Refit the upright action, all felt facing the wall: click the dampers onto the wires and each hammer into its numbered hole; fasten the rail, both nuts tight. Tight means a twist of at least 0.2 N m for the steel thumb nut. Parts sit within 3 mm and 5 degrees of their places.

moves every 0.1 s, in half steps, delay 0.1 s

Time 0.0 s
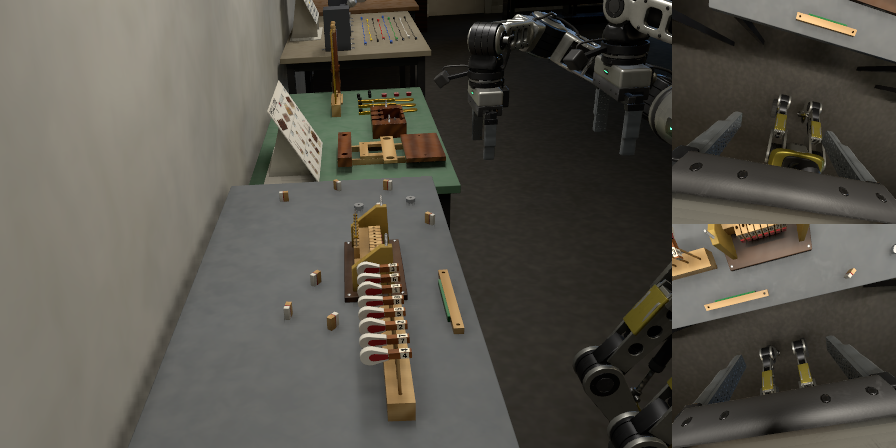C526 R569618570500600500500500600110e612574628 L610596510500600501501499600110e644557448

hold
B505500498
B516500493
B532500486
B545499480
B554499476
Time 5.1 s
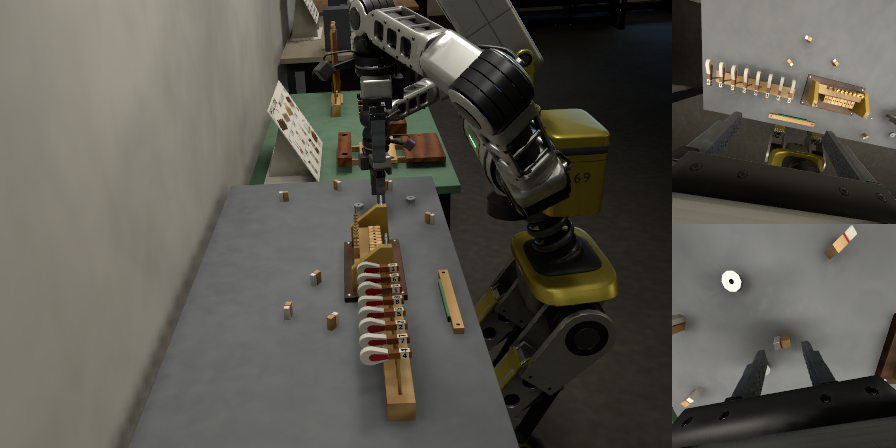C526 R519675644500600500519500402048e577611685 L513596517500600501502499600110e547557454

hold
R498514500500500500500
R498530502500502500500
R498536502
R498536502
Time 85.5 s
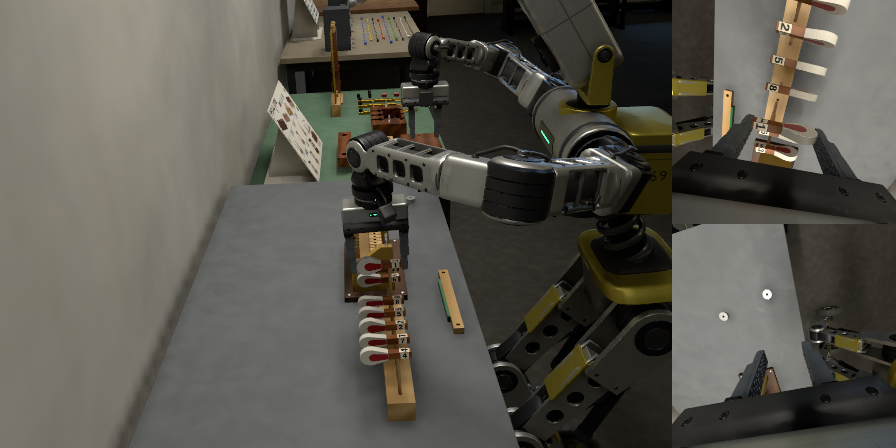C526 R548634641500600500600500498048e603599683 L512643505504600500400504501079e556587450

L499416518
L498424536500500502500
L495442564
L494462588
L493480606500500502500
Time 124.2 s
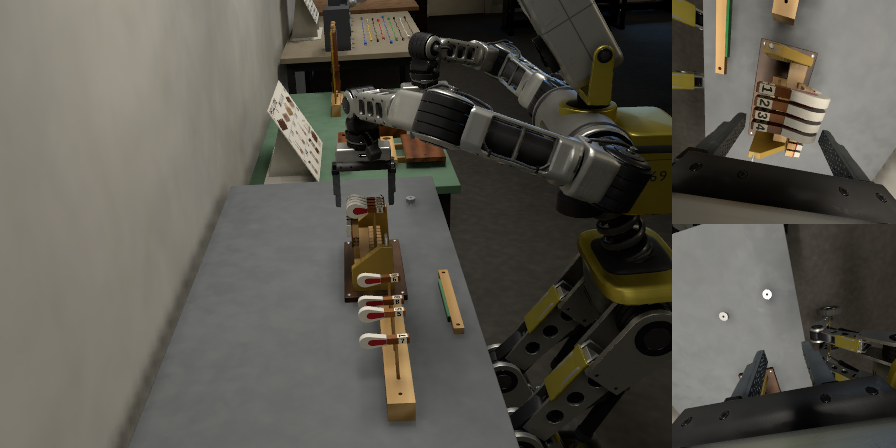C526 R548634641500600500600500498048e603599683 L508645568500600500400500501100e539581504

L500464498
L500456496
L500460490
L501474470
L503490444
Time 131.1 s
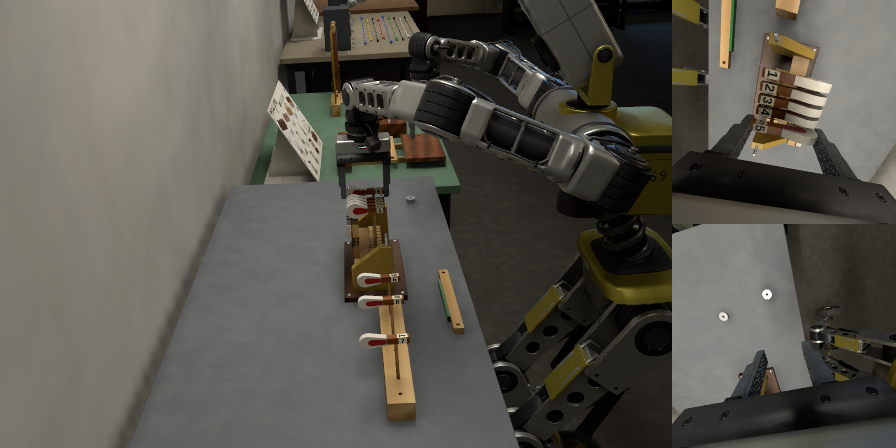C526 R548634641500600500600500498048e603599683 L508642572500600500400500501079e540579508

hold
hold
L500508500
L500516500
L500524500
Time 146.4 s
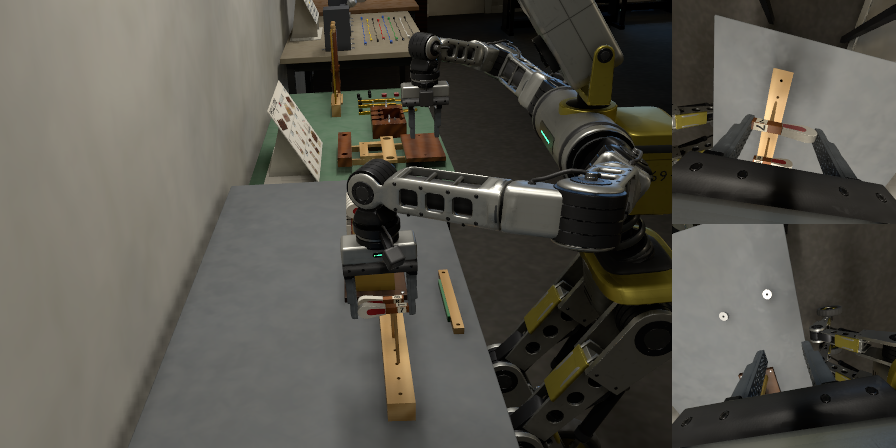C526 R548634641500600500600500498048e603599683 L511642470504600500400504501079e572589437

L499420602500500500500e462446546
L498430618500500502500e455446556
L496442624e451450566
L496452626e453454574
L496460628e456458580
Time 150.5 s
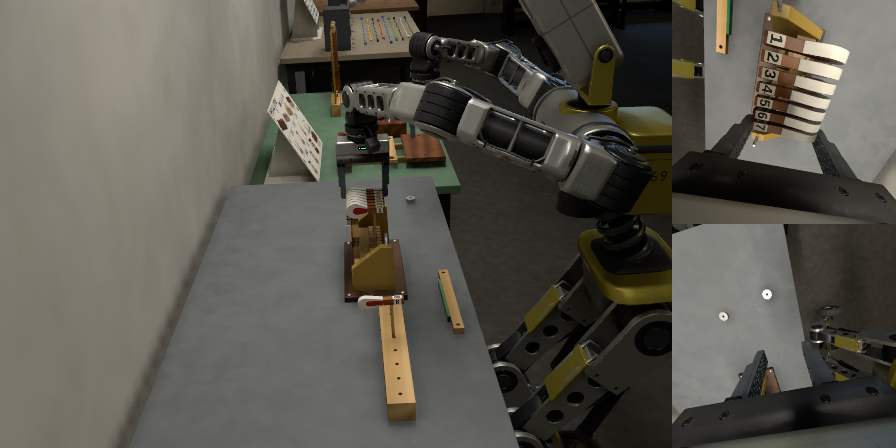C526 R549634641500600500600500498048e603599683 L508645580500600500400500501079e541581516

L500510498
L500504498
L500502500
hold
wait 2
L500502498500502500521
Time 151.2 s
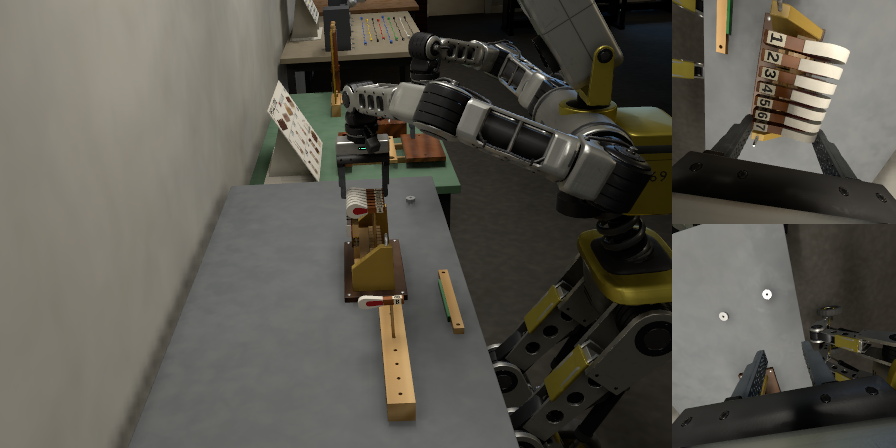C526 R548634641500600500600500498048e603599683 L508645580500600500400500501079e541581516

hold
hold
hold
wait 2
L500478500
L500458500
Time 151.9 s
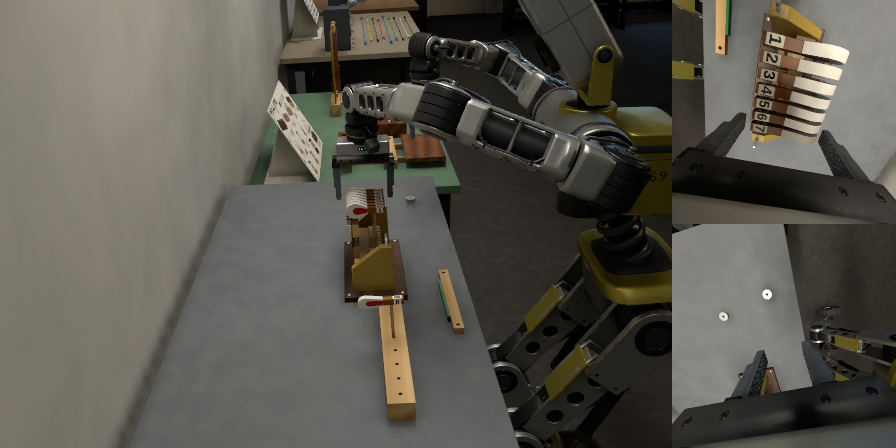C526 R548634641500600500600500498048e603599683 L508644580500600500400500502100e541580516

L502450498
L502454492
L501468470
L501484444
L502498412
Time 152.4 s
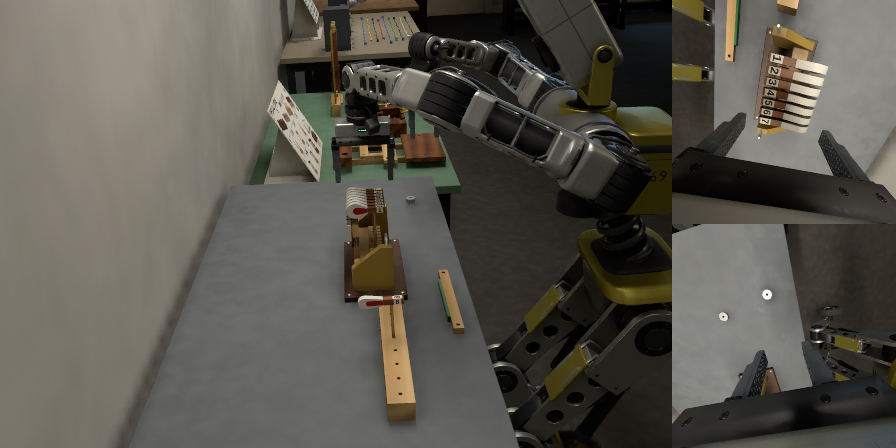C526 R548634641500600500600500498048e603599683 L509634573500600500400500502100e542575509

L505506386500498498500e505480392
L506510374
L506514370500500496500
L506520370
L506524370e531512392
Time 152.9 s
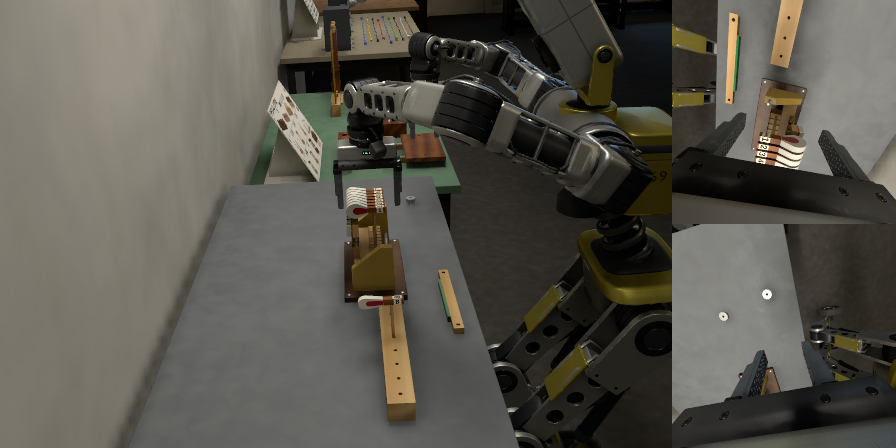C526 R548634641500600500600500498048e603600683 L510637540501600501400501501100e546574478

L504524370498500498500e539514398
L504526370e542522404
L506530372498500496500e546530410
L506532380e546532422
L504536406e537530442
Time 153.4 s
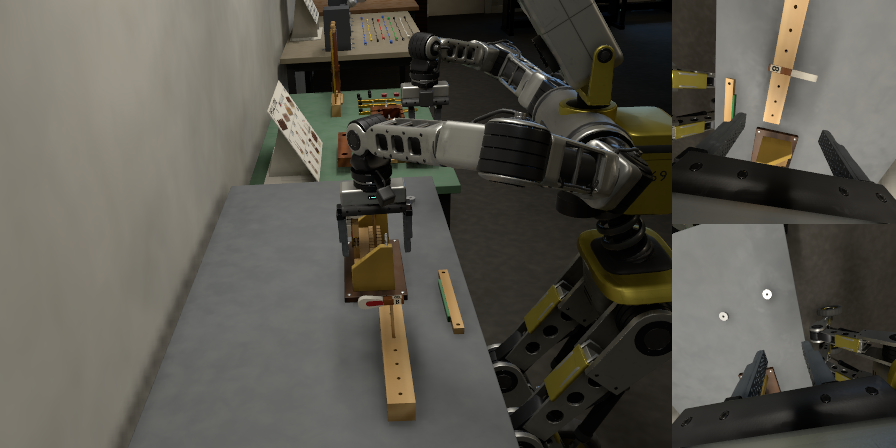C526 R548634641500600500600500498048e603600683 L512645505503600500400503502100e558580452

L503540434500500498500
L500548464
L499554486
L500552498
L500542500
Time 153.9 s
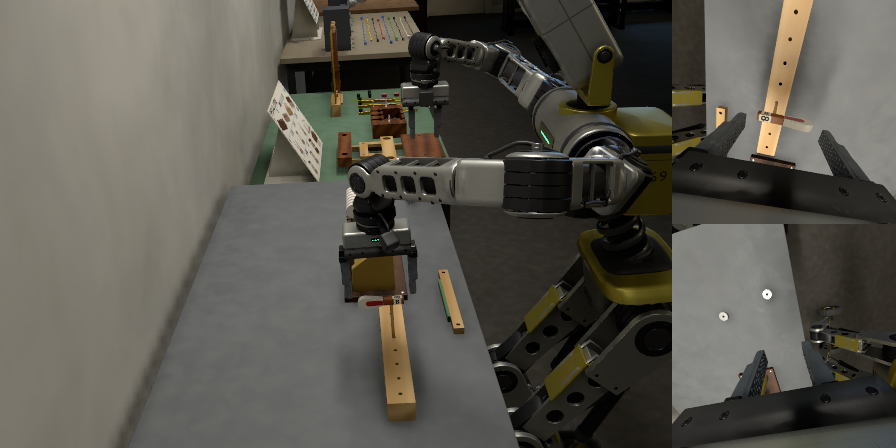C526 R548634641500600500600500498048e603600683 L512658496504600500400504502100e560587446

L500524500
hold
hold
hold
L500500500500500500467
hold
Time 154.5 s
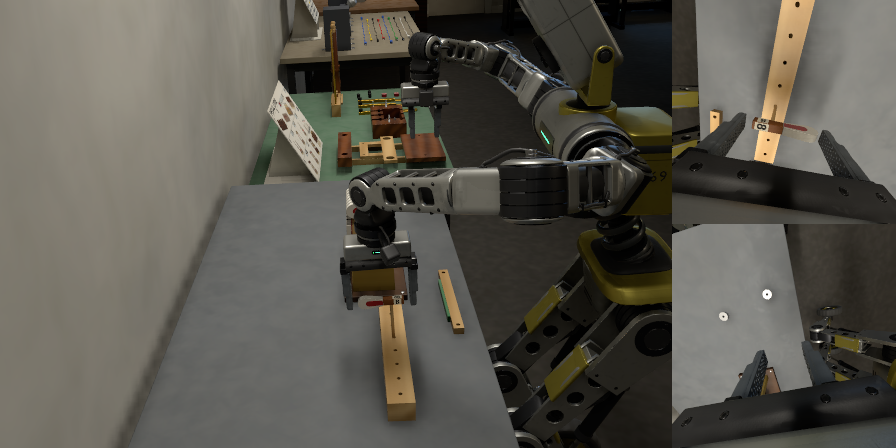C526 R548634641500600500600500498048e603600683 L512661495504600500400504502100e560588446

hold
hold
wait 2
L500486500
L500468500
L500452500
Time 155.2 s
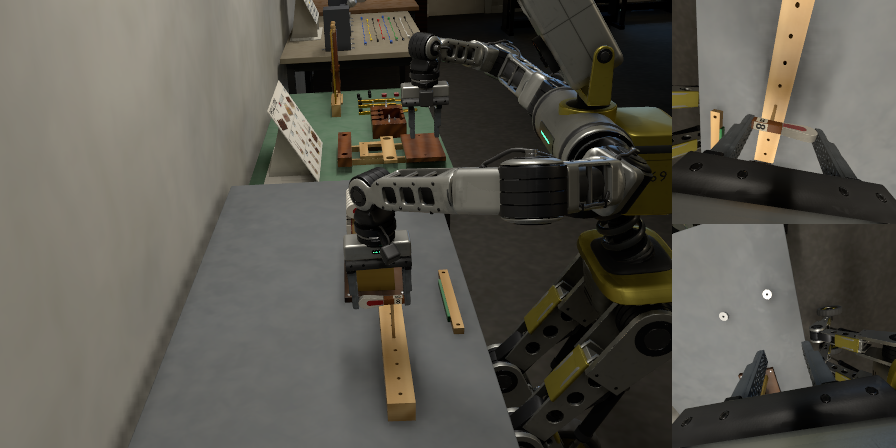C526 R548634641500600500600500498048e603600683 L512659495504600500400504502079e560587446

L500442504e508474504
L499434518e503466514
L498428538
L497424564500500502500
L496424588
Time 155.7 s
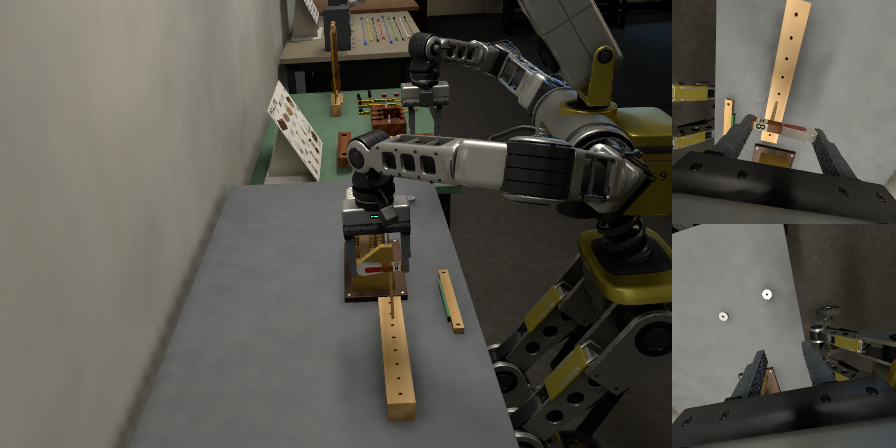C526 R548634641500600500600500498048e603600683 L512641501504600500400504502079e559579451

L495424606
L495426616e466450590
L496428620500500502500
L496430620
L496438618500500502500
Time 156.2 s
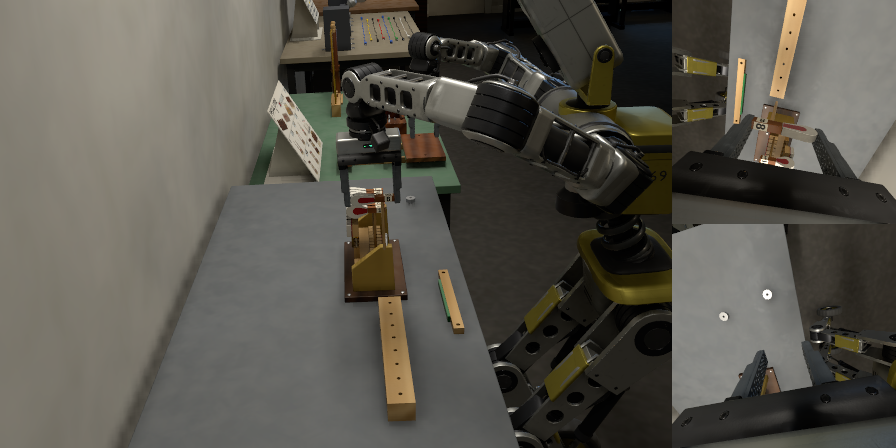C526 R548634641500600500600500498048e603599683 L511621531502600500400502502079e551567476

L496446618500500502500
L496458618e493484614
L496470618500500502500
L495482616500500504500
L495494612
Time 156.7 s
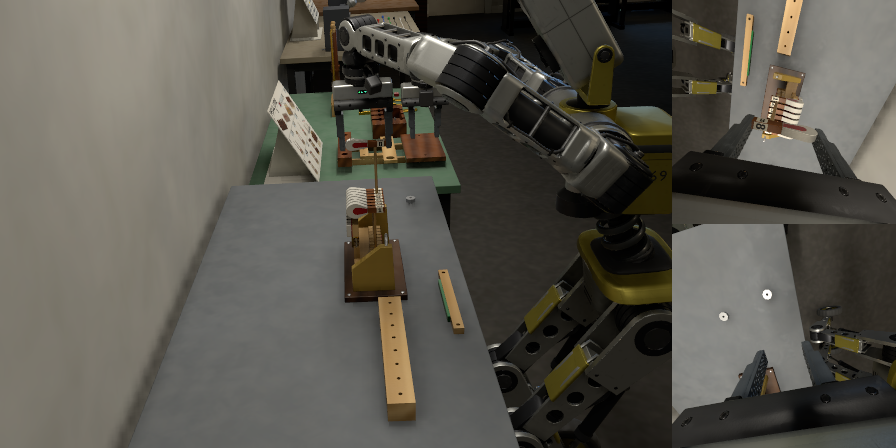C526 R548634641500600500600500498048e603599683 L509608564502600499400502502079e548565508

L496504594
L497516572502500502500
L496532542
L497550520
L498568506
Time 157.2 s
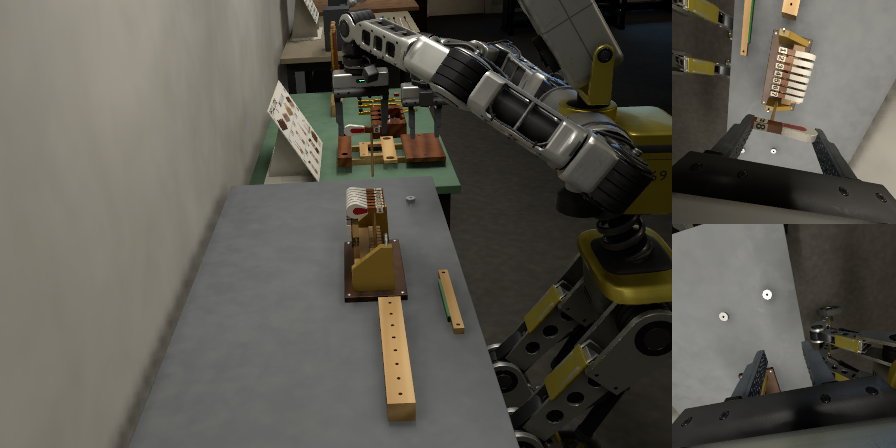C526 R548634641500600500600500498048e603599683 L509613583500600500400500502079e549572525

L498580500
L500584500
L500582500e485520489
L500570500
L500552500
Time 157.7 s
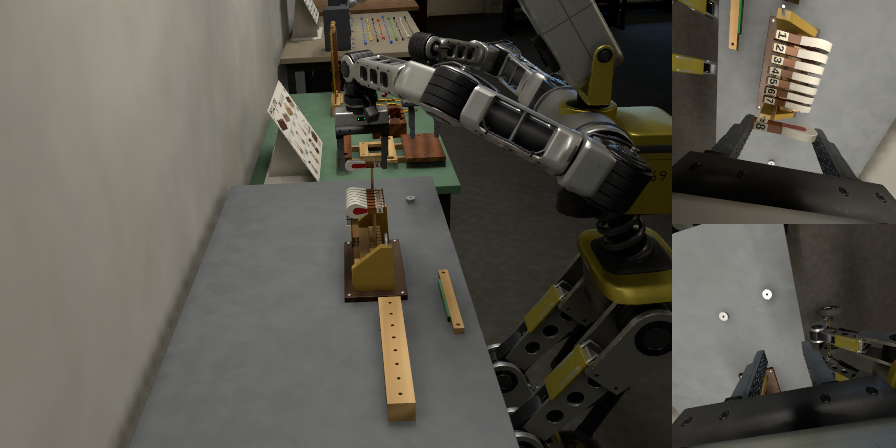C526 R548634641500600500600500498048e603599683 L509635584500600500400500501079e544577522

L500528498
hold
L500500500
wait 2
L500502500
L500506500
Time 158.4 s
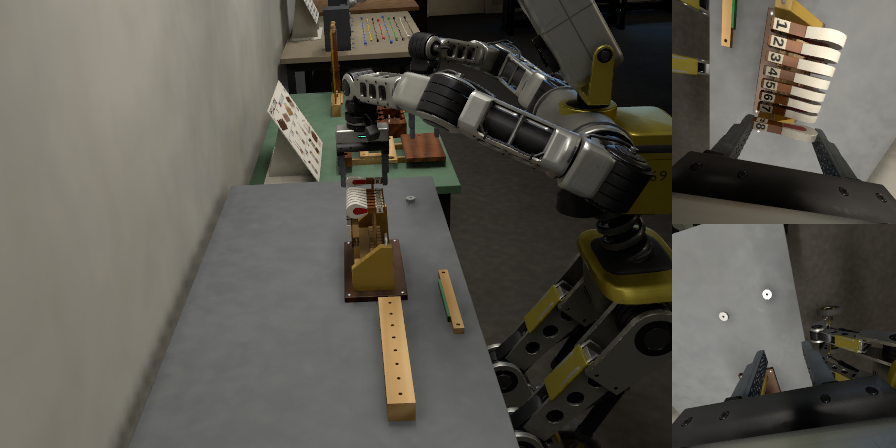C526 R548634641500600500600500498048e603599683 L509640584500600500400500501079e543579521

L500510500
L500514500
hold
hold
hold
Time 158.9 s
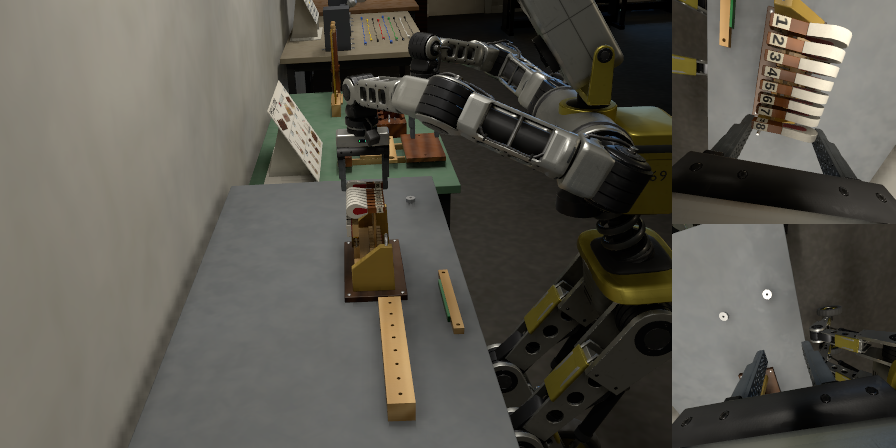C526 R548634641500600500600500498048e603599683 L509642584500600500400500501079e543580521

L500508500
L500516500
L500524500
L500524500
L500520500
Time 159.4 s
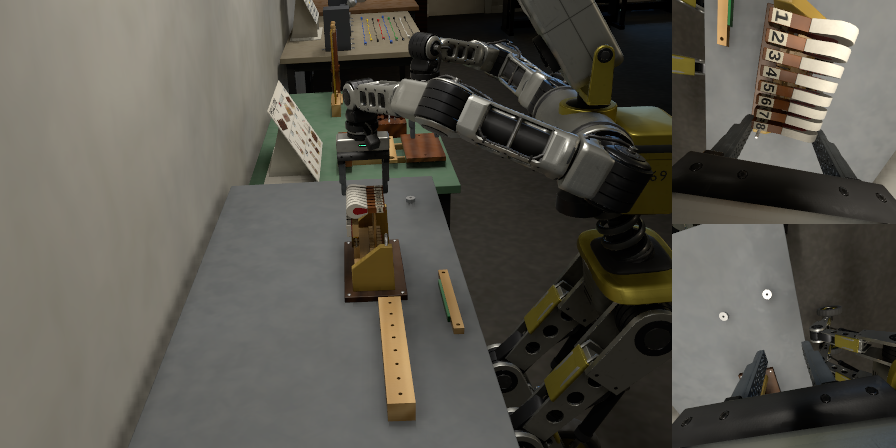C526 R549634641500600500600500498048e603599683 L509645584501600500400501501079e542581521

hold
L500510500
L500504500
L500502500
hold
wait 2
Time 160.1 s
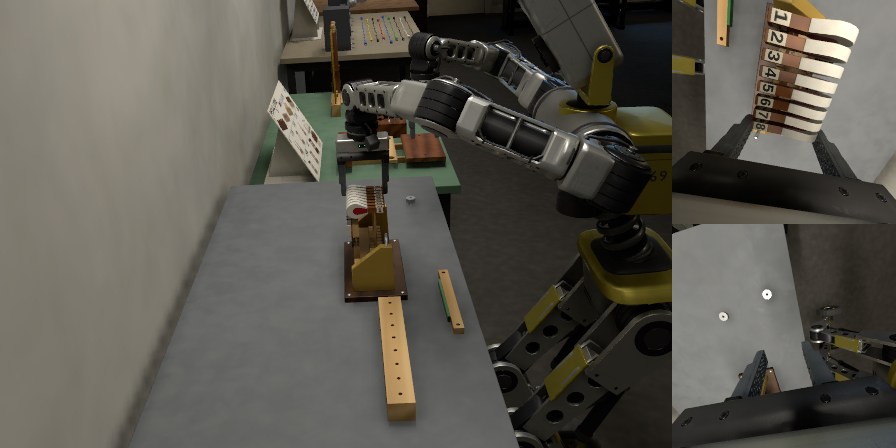C526 R548634641500600500600500498048e603599683 L509645584501600500400501501079e542581521

L500502500500500502521
hold
hold
hold
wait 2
L500486502
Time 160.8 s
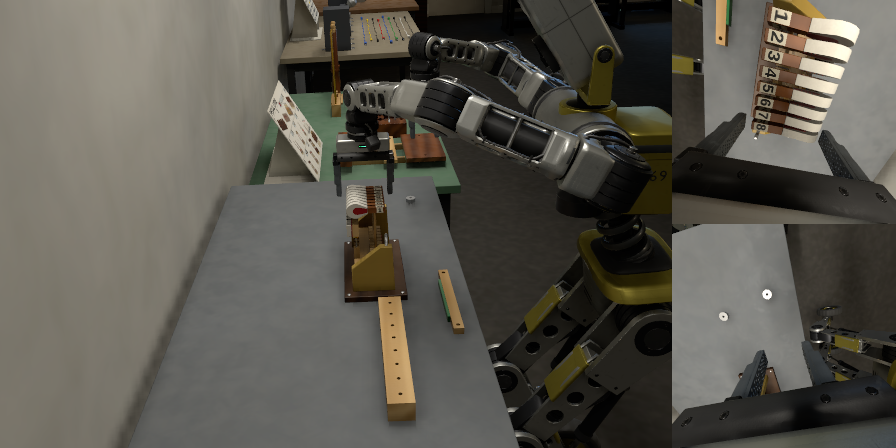C526 R548634641500600500600500498048e603599683 L509645584500600500400500501100e542581521

L500472502
L502462500
L502458498
L504460492
L509466482
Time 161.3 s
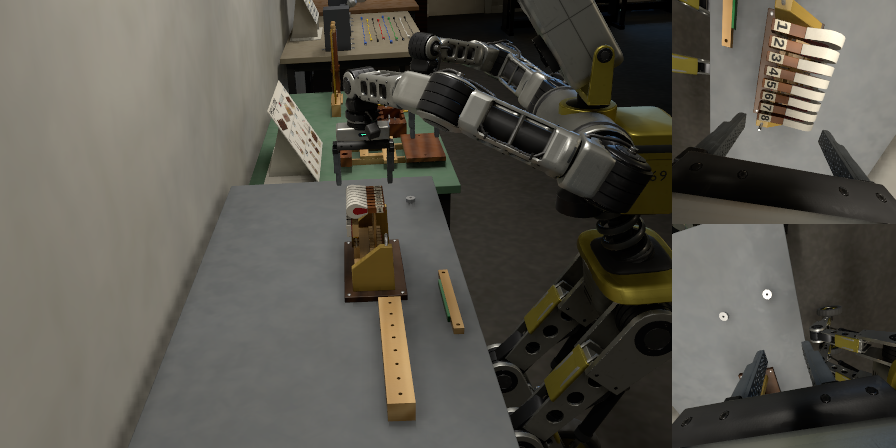C526 R548634641500600500600500498048e603599683 L509637584500600500400500501100e544577520

L520474461
L531484442
L541490426e510460417
L548496416
L552504409
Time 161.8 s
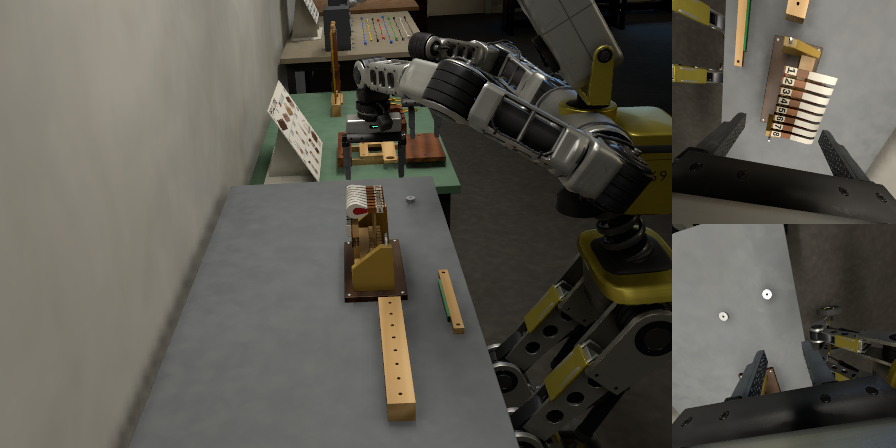C526 R548634641500600500600500498048e603600683 L517631569499600501400499501100e546568501

L552512407498498498500
L552524407
L552538407
L552556405e524508411
L550570406e524516417
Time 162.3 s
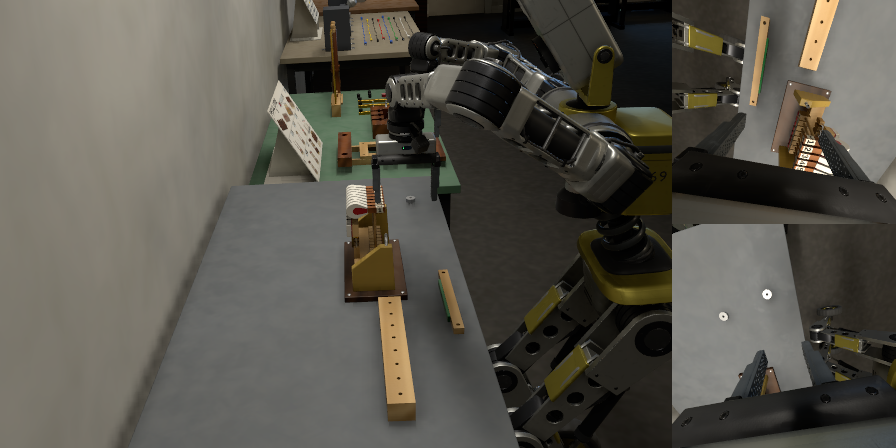C526 R548634641500600500600500498048e603600683 L531638544499600500400499501100e552566475

L552580407e522526419
L552588409e522536423
L548590416e516560421
L543588426e510588419
L533584442e507594436
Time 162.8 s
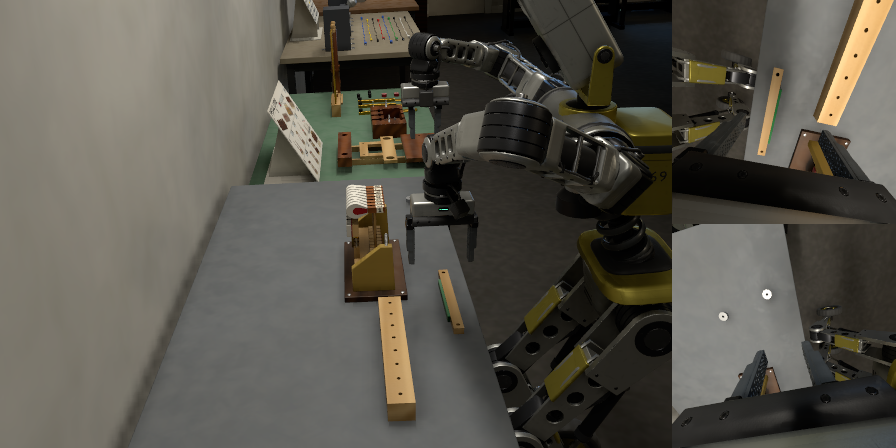C526 R548634641500600500600500498048e603599683 L544661520500600500400500501100e557581453

L524578459e504580460
L511562479e499560476
L504546492500500500500e496546490
L500524498e496526498
L500506500
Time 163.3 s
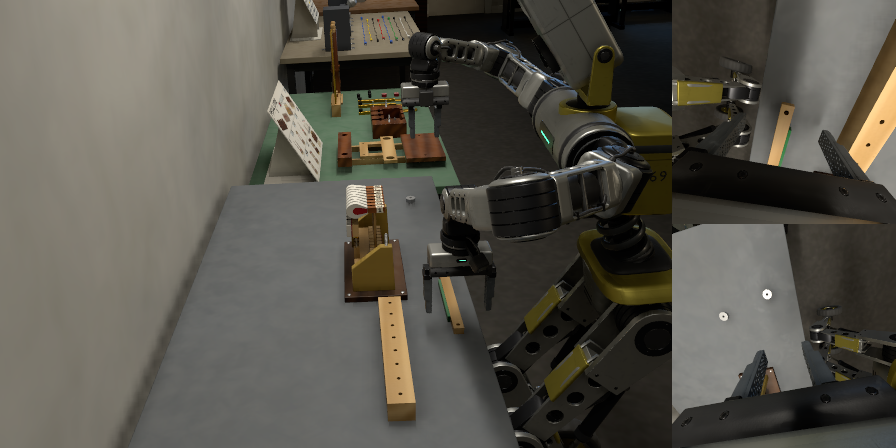C526 R548634641500600500600500498048e603599683 L549678513500600500400500501100e557596447

hold
L500500500
L500502500500500500460
L500512504500500500460
L498522506500500500460
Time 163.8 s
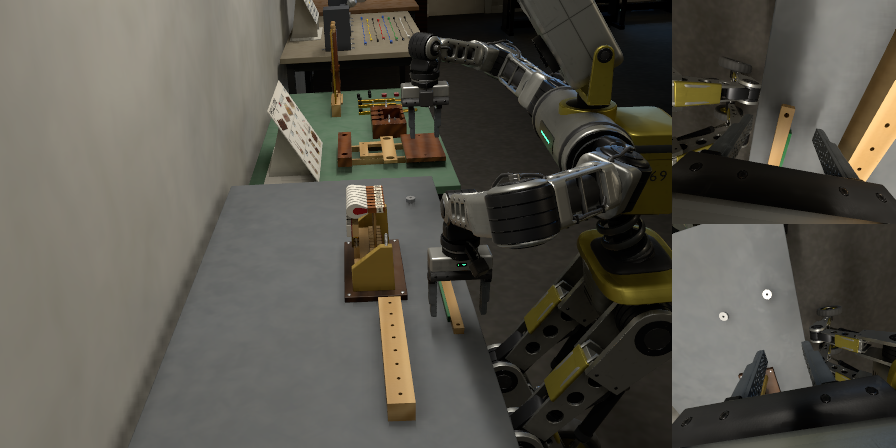C526 R548634641500600500600500498048e603599683 L549679513500600500400500501060e556597447

L498528506
L498528504
L500522502
L500514500
hold
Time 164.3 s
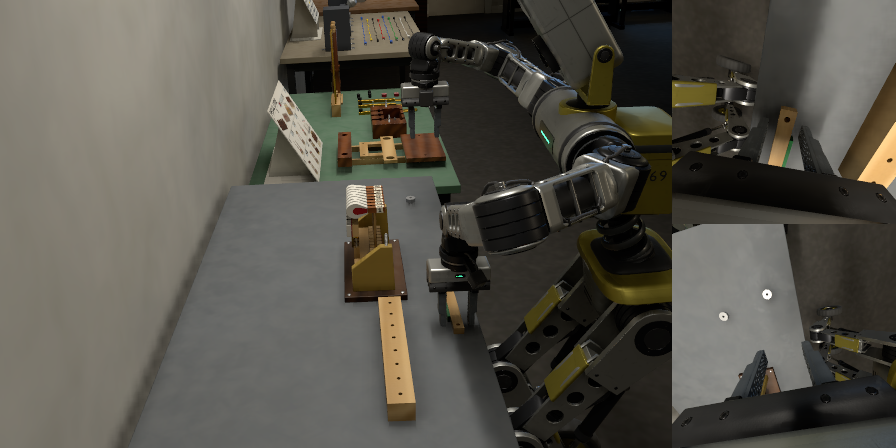C526 R548634641500600500600500498048e603599683 L549686514500600500400500501042e554600449

L500502500
hold
hold
L500500500500500500467
hold
hold
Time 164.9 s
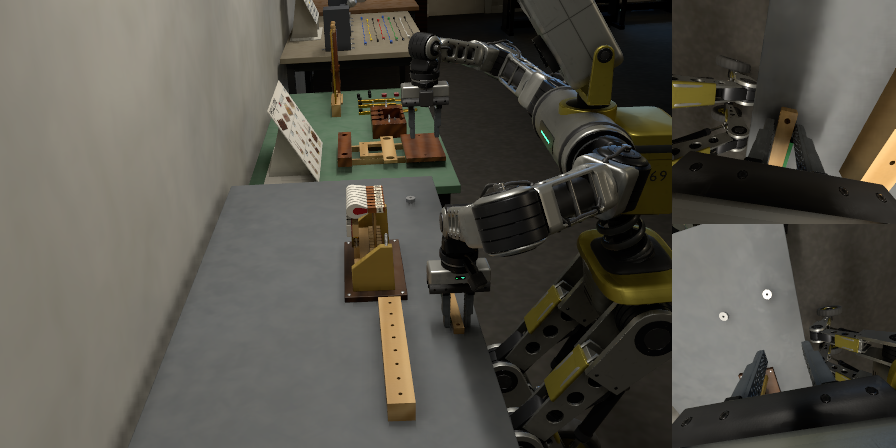C526 R548634641500600500600500498048e603599683 L549686514500600500400500501019e554600449

hold
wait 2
L500482500
L500462502
L494444510
L485430523e499458512
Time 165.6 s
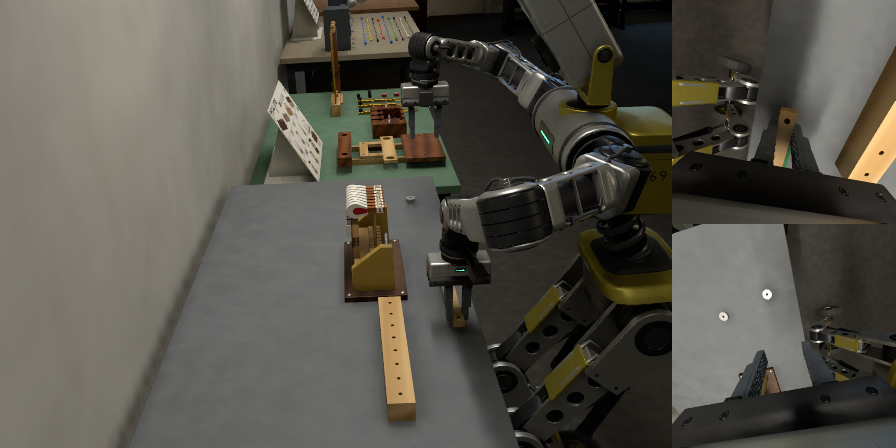C526 R548634641500600500600500498048e603599683 L548679515500600500400500500019e555597448

L472420543e484450533
L463414562e472450553
L454414578e465452570
L446414589e466452580
L444420591
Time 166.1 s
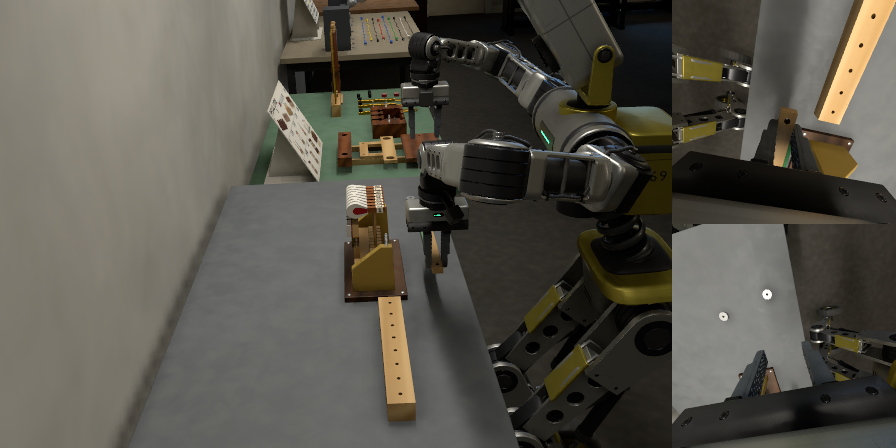C526 R548634641500600500600500498048e603599683 L537656532500600499400500501019e548583464

L448428585
L459446568
L470464549
L483488527500502500500
L493508512
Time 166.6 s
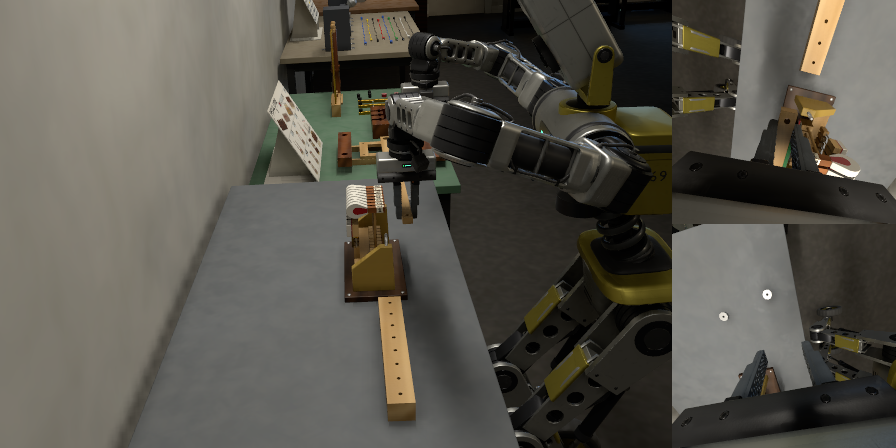C526 R548634641500600500600500498048e603599683 L528643548500600499400500501019e543578479

L496524502
L496528500
L484520501
L470508499502500502500
L466504500
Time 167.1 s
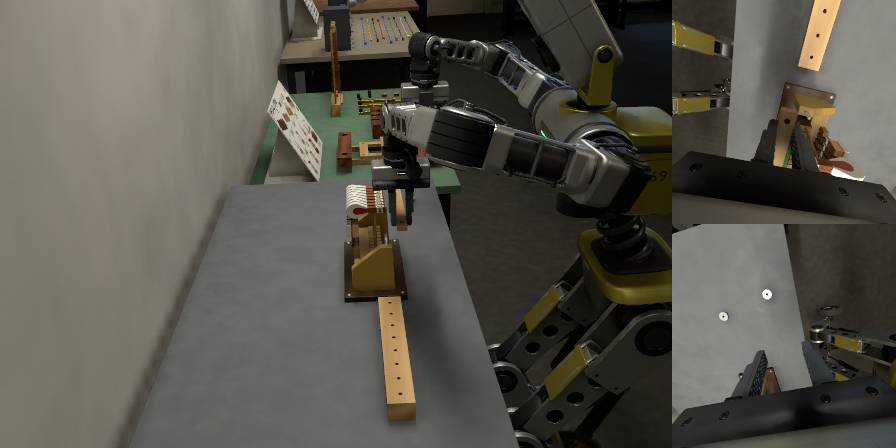C526 R548634641500600500600500498048e603599683 L524648549500600500400500502019e541581480

L470502499
L482500501
L494500500
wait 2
L498500500
L494502500
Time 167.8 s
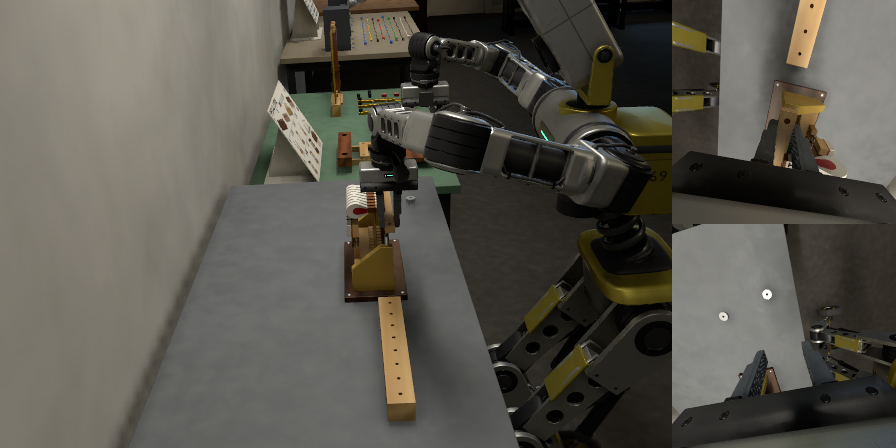C526 R548634641500600500600500498048e603599683 L520648549500600500400500501019e541582481

L490504500
L490504500
L494504500
L498506500
L500508500
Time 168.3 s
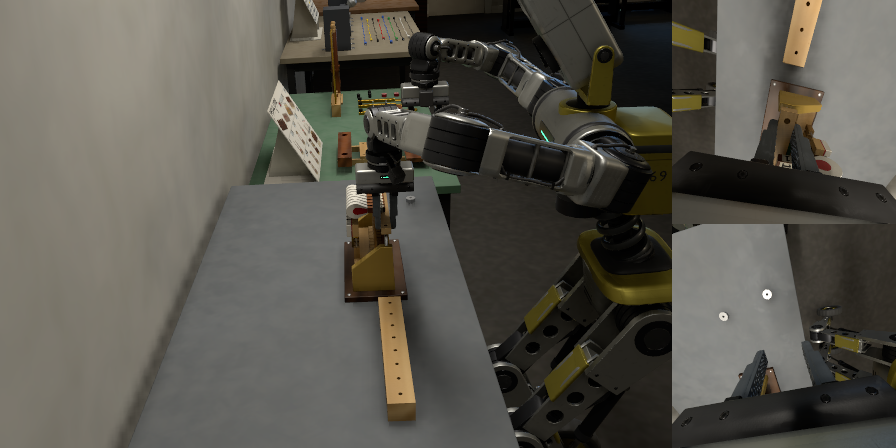C526 R548634641500600500600500498048e603599683 L518649549500600500400500501019e540583481

L500510500
L500510500
L500510500
L500510502
L500512502
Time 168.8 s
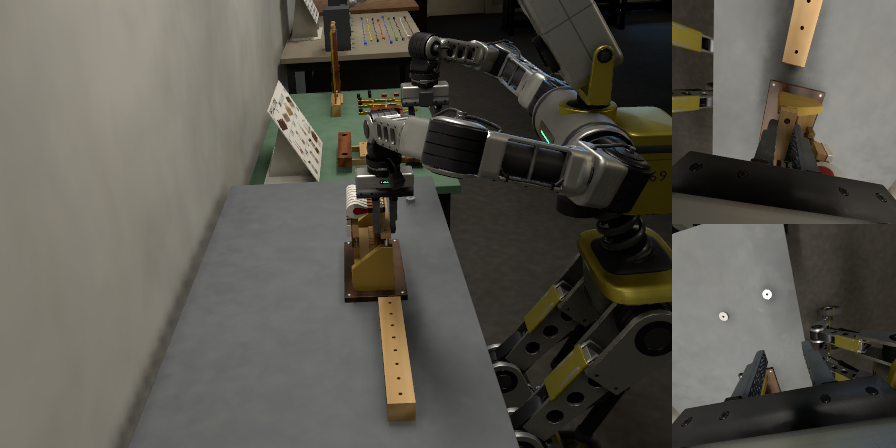C526 R548634641500600500600500498048e603599683 L517652549500600500400500501019e540585482

L500512500
L500512500
L500510500
L500510500
L500512500
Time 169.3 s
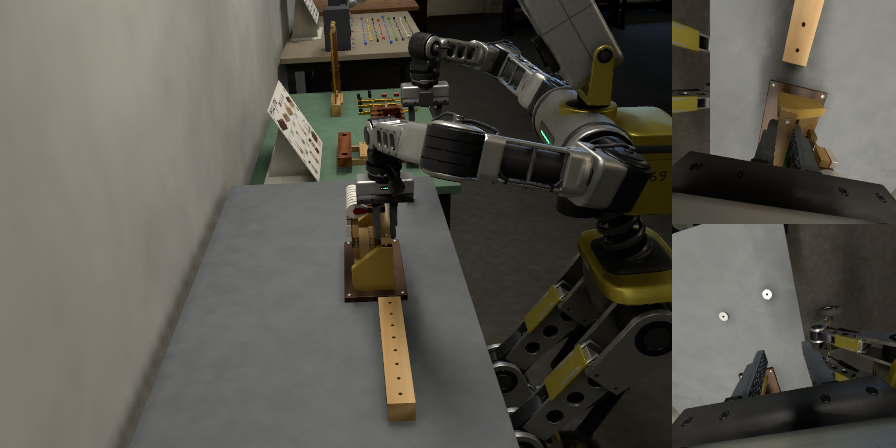C526 R548634641500600500600500498048e603599683 L518655549500600500400500501019e539586482

L500512500e500498504
hold
L500504500
hold
hold
L500500500
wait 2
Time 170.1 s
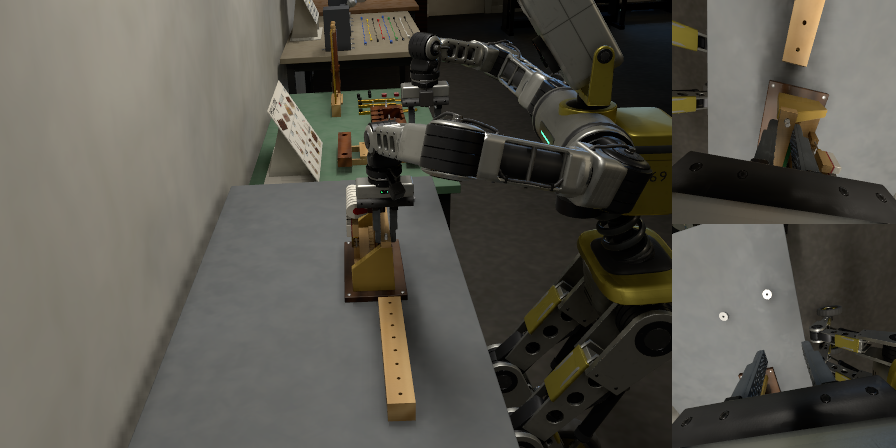C526 R548634641500600500600500498048e603600683 L518657549500600500400500501019e539586482

hold
L500500500500500500523
hold
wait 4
R496522506500490500500 L500478500
R493548514500476500500 L500452500
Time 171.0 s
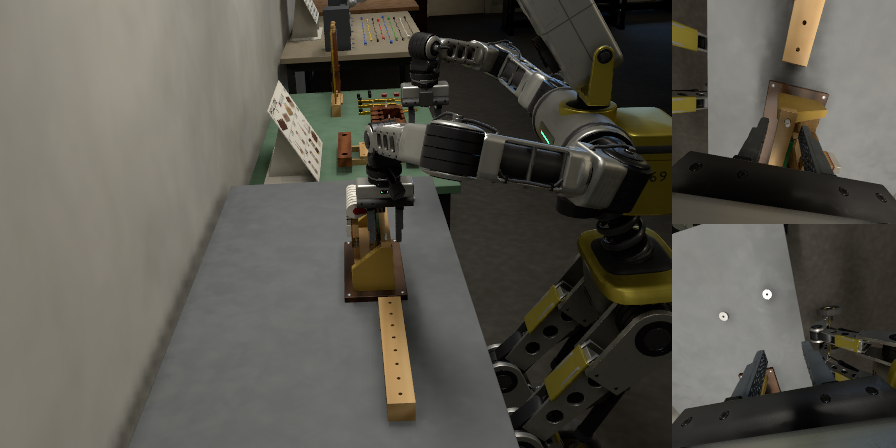C526 R548634641500600500600500499048e604600683 L518657549500600500400500502042e539585482

R489574529498458500500 L500430500
R486590539500438500500 L500422498
R482600551500422500500 L502428494
R481602557500412500500 L505444486
R481600555500416500500 L512462463
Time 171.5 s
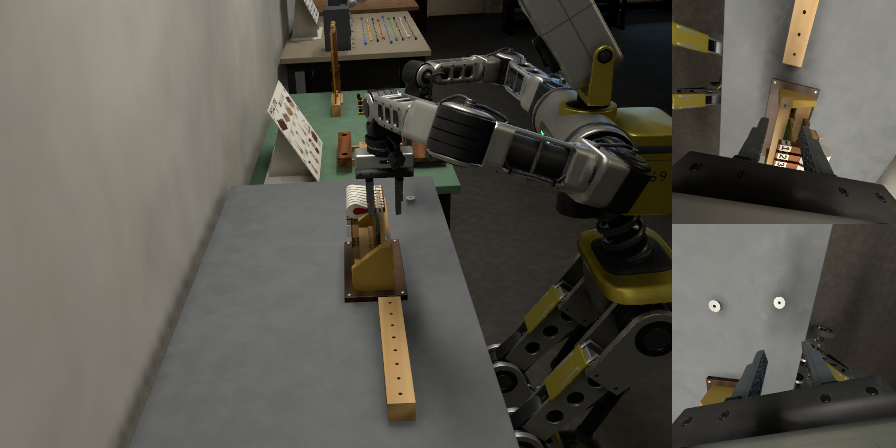C526 R545657651501600500586500551048e609607684 L518638548499600500400499501042e543578480

R482594545500428502500 L519476435
R487578531500448502500 L526488407e540496414
R493558518502468502500 L533494386e553504397
R496530508502486502500 L538498378e563518393
R498508502500496500500 L538502376e571528397
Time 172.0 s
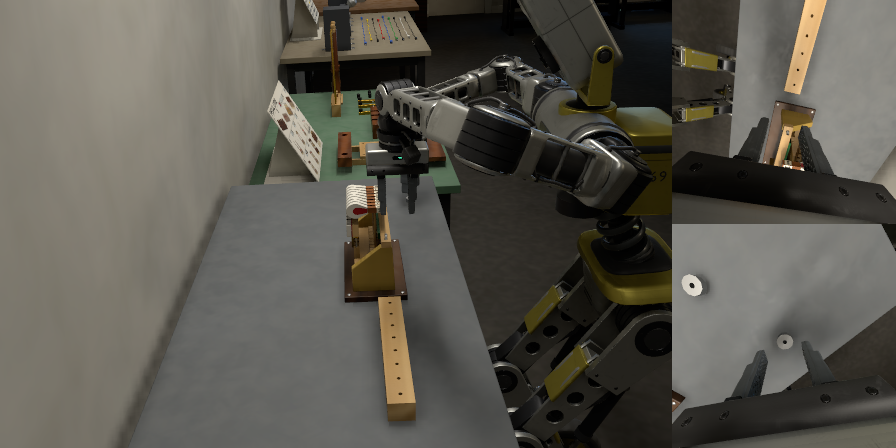C526 R541678660500600500551500586048e608609684 L525633525499600501400499502042e555579456

L538502374498500498500e580536402
L536502376
R500500500 L535504386
L531504400
L521502427
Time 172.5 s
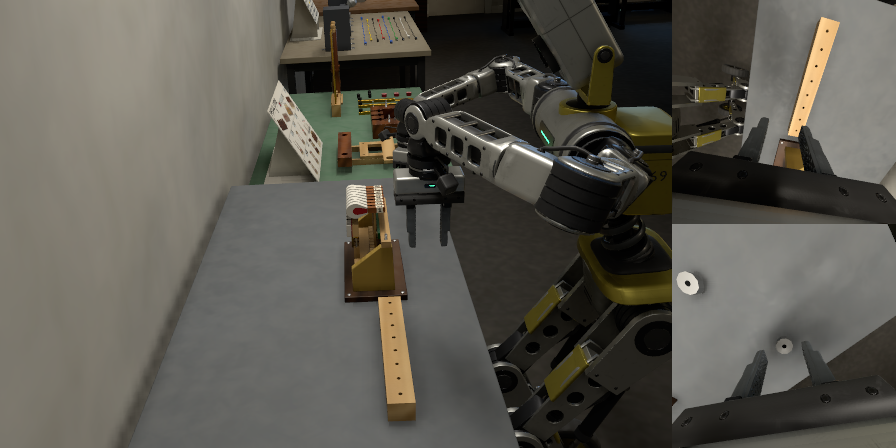C526 R541678660500600500550500587048e607609684 L535634493500600501400500502042e577591433

L512502453
L505502478
hold
hold
hold
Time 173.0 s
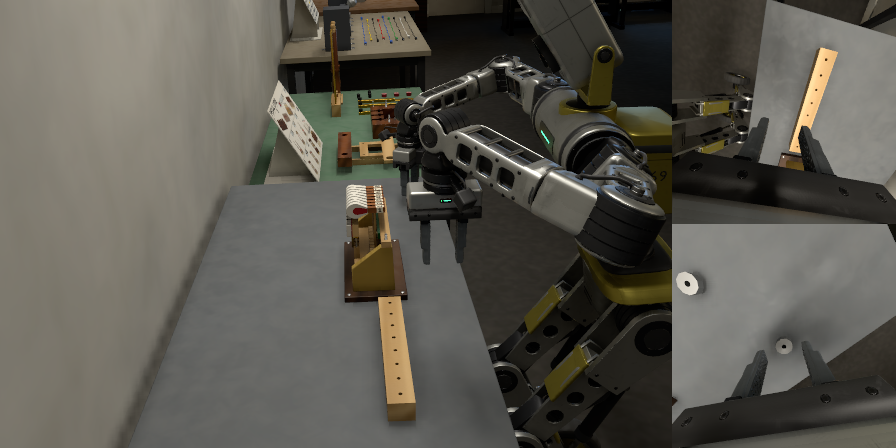C526 R541678660500600500550500587048e607609684 L537634485500600500400500502042e582594431

R500512500
R500524500
R500530500
R500528500
R500522500
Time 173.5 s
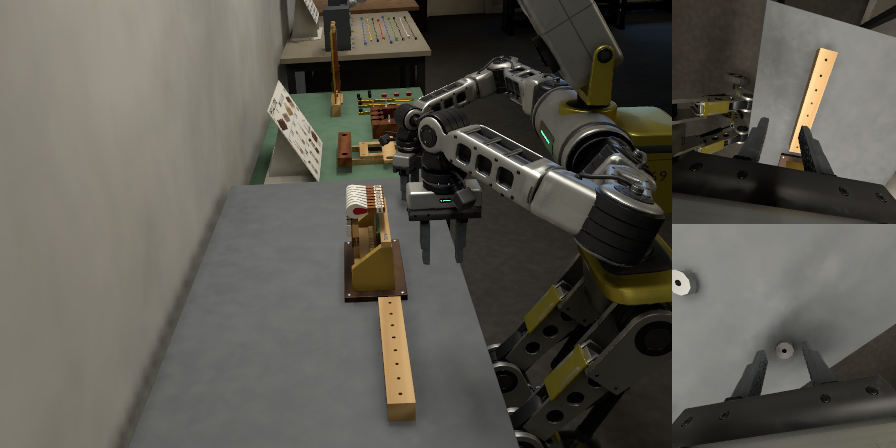C526 R541683660501600500550500587048e606610684 L537634485500600500400500502042e582594431

R500512500
R500506500
hold
hold
hold
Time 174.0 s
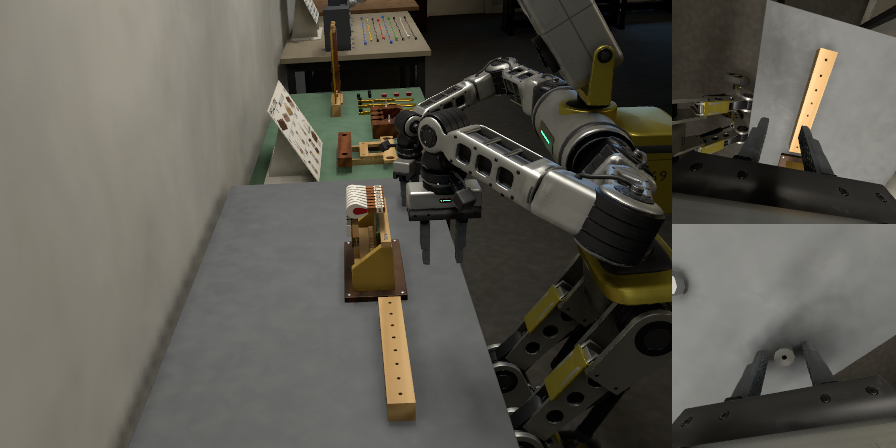C526 R541686660500600500550500587048e606610684 L537634485500600500400500502042e582594431

R500500500500500500464
hold
hold
hold
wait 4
R500486500
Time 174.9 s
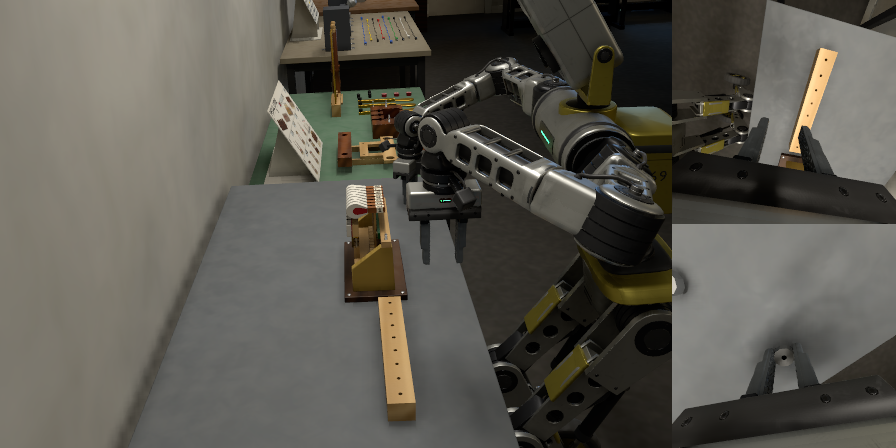C526 R541686660500600500550500586025e606610684 L537634485500600500400500502042e582594431

R498470496
R493456480500496502500
R486448461500490500500
R475438431500484500500e456480492 Le500502500
R466434406500480500500e433470485
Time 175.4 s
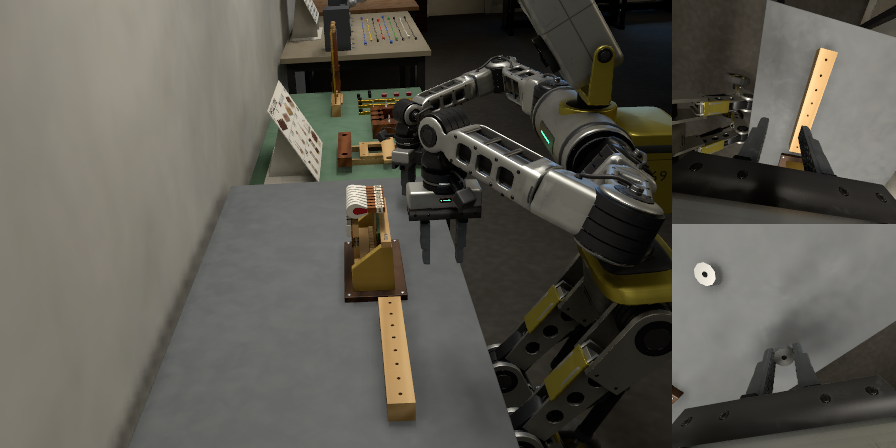C526 R538674651500600500544500590025e602607683 L537634485500600500400500502042e582594431

R461430392500476500500
R461430384500474498500
R458430382500474500500
R458432382500474500500
R458436382498472500500
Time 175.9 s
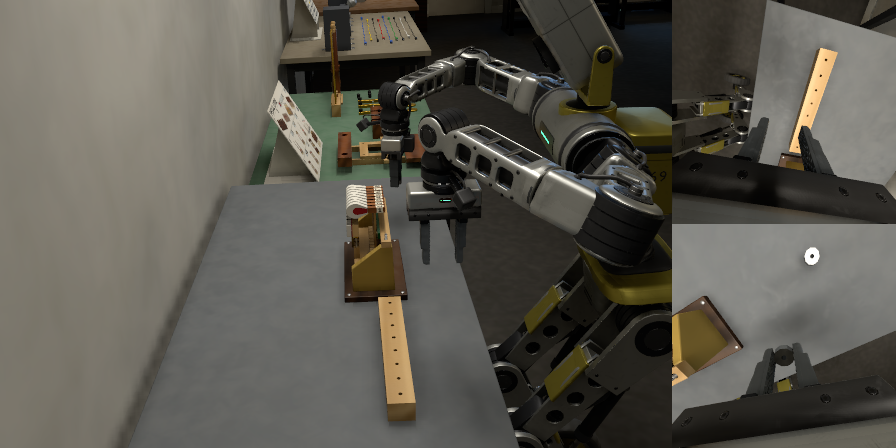C526 R527655620500600501522499598025e577598672 L537634485500600500400500502042e582594431

R459440384498474500500e414460424
R465446398500478500500e431464427
R470456415500482502500e447470434
R481478445498488500500
R489496470498492500500
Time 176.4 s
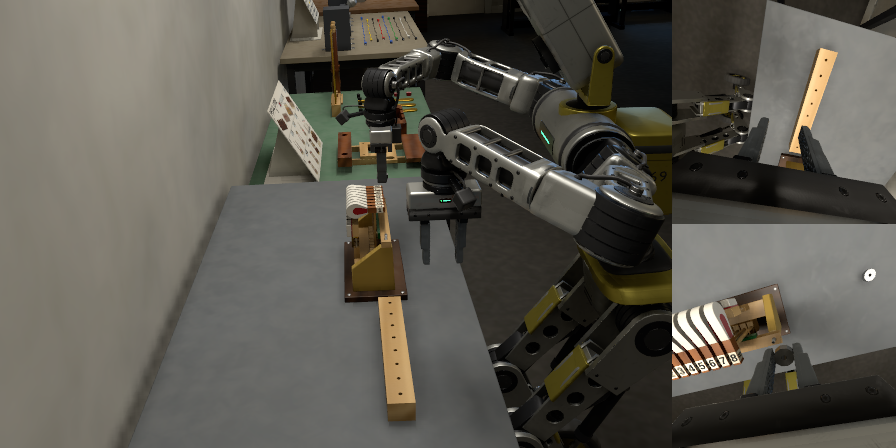C526 R518642595500600500503500600025e559590655 L537634485500600500400500502042e582594431

R495514488
R498524496
R500518500
R500506502
hold
